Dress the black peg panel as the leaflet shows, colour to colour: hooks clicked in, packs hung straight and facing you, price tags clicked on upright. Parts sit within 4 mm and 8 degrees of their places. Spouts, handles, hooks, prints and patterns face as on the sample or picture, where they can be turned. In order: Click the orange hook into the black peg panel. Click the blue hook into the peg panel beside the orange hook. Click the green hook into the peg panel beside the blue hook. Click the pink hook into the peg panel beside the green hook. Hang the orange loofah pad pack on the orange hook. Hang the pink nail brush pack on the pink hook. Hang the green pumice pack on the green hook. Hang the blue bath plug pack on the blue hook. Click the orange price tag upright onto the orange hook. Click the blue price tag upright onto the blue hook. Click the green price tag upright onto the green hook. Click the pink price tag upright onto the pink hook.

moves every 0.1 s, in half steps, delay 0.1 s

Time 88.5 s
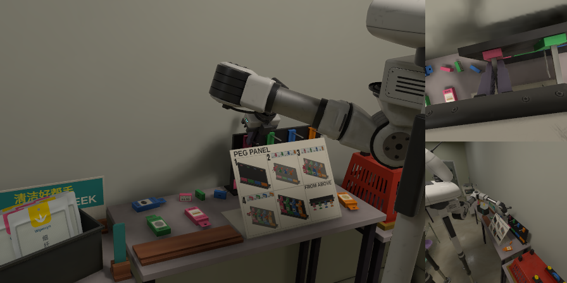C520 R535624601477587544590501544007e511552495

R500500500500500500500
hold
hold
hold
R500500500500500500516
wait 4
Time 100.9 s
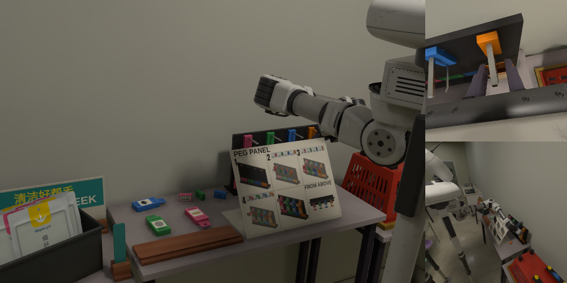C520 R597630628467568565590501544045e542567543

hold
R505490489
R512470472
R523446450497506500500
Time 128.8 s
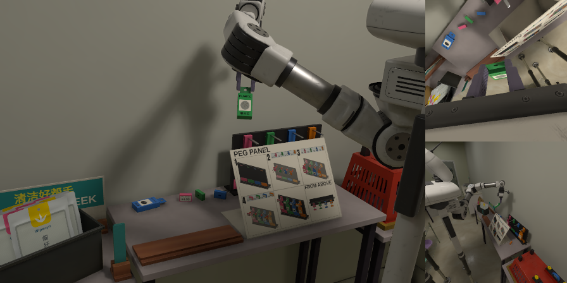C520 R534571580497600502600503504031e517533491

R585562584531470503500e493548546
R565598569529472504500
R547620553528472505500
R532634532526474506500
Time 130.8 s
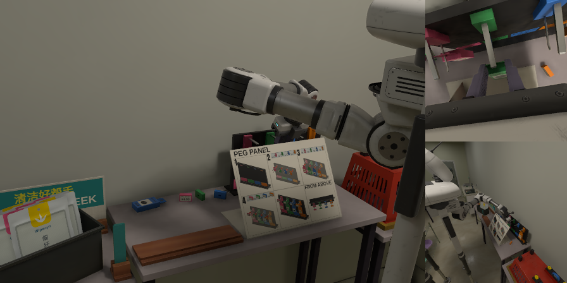C520 R559628602482592536590501543031e516557510

R487506524502500503500
R487504526509500506500
R488504525515500507500
R489504522517500507500
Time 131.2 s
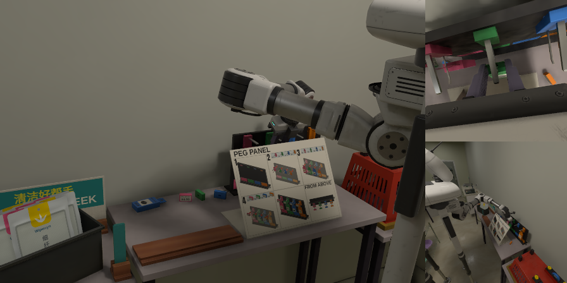C520 R557629607479589540590502543031e516559512

R493502515515500507500
R496500508
hold
hold
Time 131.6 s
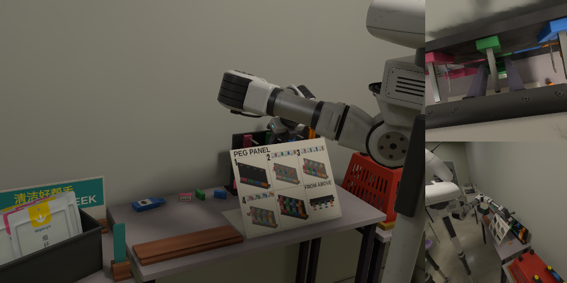C520 R556630609476586546590502543031e516559511

hold
R500500500500500500517
hold
hold
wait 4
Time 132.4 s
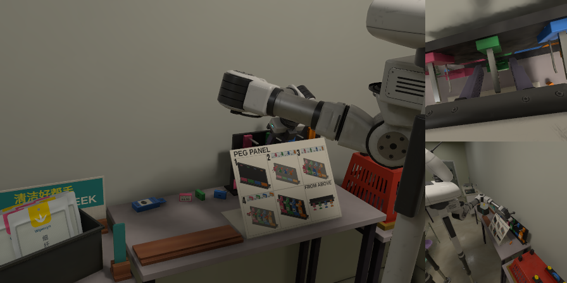C520 R556630609476586546590502543048e516559511

hold
R500502500496500498500
R498504501489500495500
R498506504483500493500
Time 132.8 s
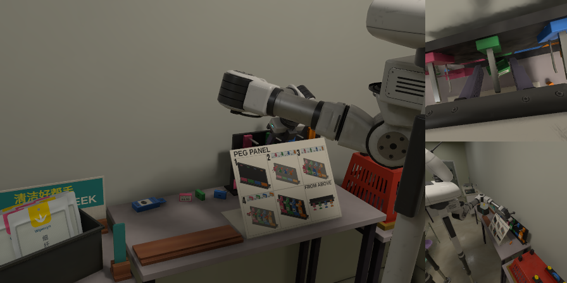C520 R556630609478587543590502543048e517559512

R498508504478500489500
R500508503476500487500
R500508503479500488500
R501506502485500493500
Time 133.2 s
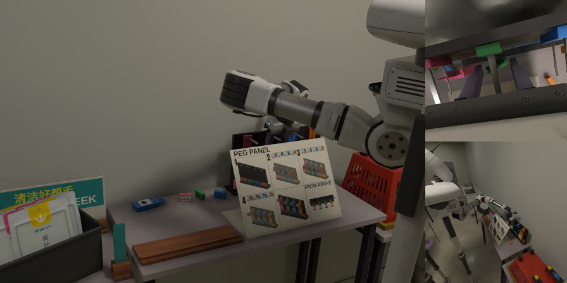C520 R556631610485594529590501543048e518561516

hold
hold
hold
hold
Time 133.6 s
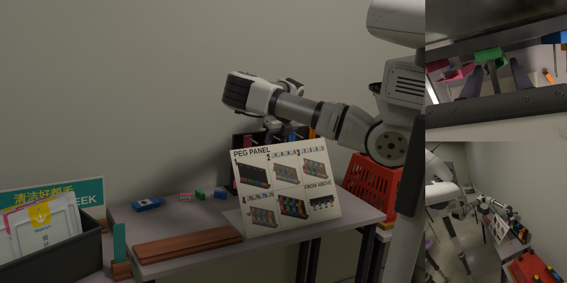C520 R556632610486595527590501543048e519561517

hold
hold
R500500500500494500500
R498500501498488501500
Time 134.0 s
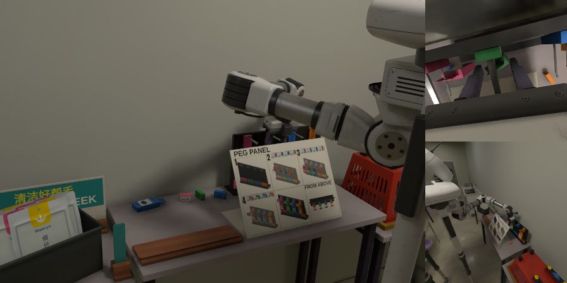C520 R556632610486595527590501543048e519561517

R500500503497482502500
R500500503497478502500
R500502500498478501500
R500502500498484501500
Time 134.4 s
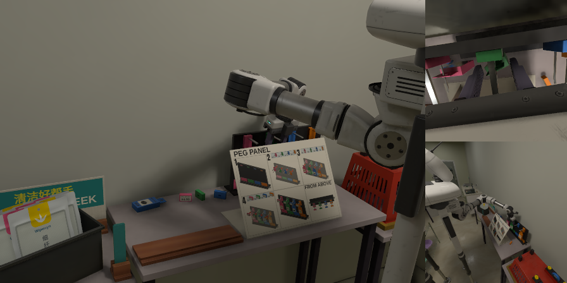C520 R556632610481596523583503556048e521560520

R500500500498492501500
hold
hold
R500500500500500500480
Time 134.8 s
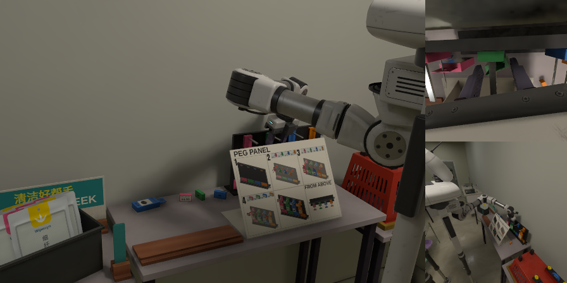C520 R556632610480596521580504559048e522560521

hold
hold
hold
hold
hold
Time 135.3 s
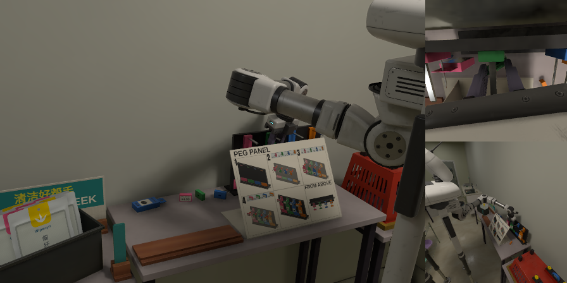C520 R556632610480596521580504559030e522560521

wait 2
R500500500500508500500
R500498500502516499500
R500498500502526499500
R500498500502532499500
R502500499503534498500
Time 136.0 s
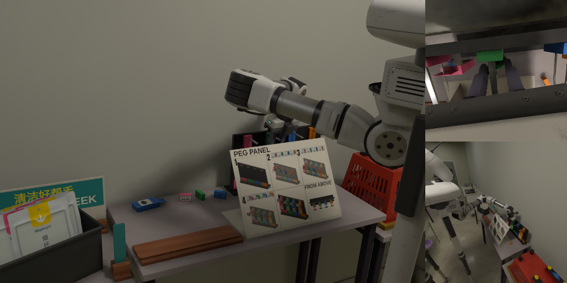C520 R556632610483596524588503548030e520560518

R500500497503534498500
R499498498502528499500
R500498500502520499500
R501500502502510499500
